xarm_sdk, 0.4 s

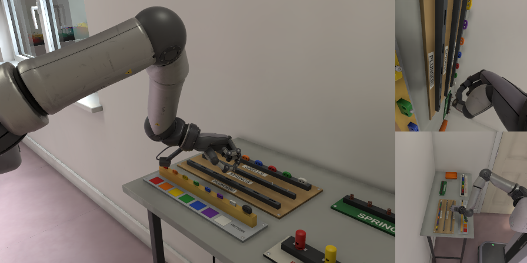R 539 -172 843, 16 -78 -61, 99 14 9, 0, tips 15 34 91, 16 44 92, 5 36 57, -8 35 50. Base. Camera 8 -771 1265, 54 75 -38, 80 -60 -5
arm.set_servo_cartesian([539.0, -171.5, 843.2, 171.8, 51.9, 91.5])
arm.set_gripper_position(0)
arm.move_thumb(14.5, 33.8, 90.6)
arm.move_index(16.1, 44.0, 92.0)
arm.move_middle(5.3, 36.3, 56.6)
arm.move_ring(-8.2, 34.8, 50.2)
base.move(0.0, 0.0, 0.0)

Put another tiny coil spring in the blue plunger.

arm.set_servo_cartesian([473.7, -164.1, 838.1, 169.5, 58.9, 98.7])
arm.move_thumb(15.1, 37.3, 88.8)
arm.move_index(16.7, 40.6, 90.2)
arm.move_middle(5.2, 36.3, 57.1)
arm.move_ring(-8.2, 34.8, 50.1)
base.move(-0.1, -0.1, 0.0)
